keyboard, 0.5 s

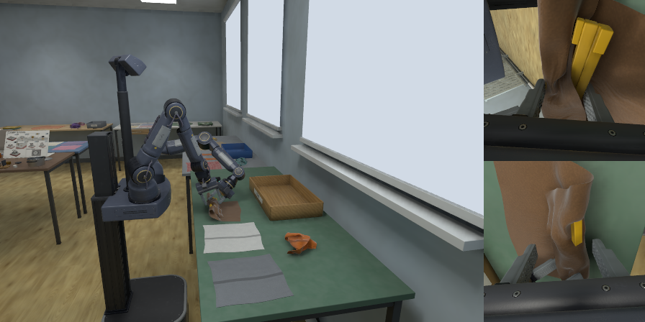R -160 605 1495, 27 94 21, -94 30 -17, 73. L -163 645 1569, -66 63 -41, 65 75 12, 49. Base. Camera 688, 0 25 97, 100 0 0

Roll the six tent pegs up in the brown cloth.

R> a14 f1 w21 i3 l13 x7 L> x6
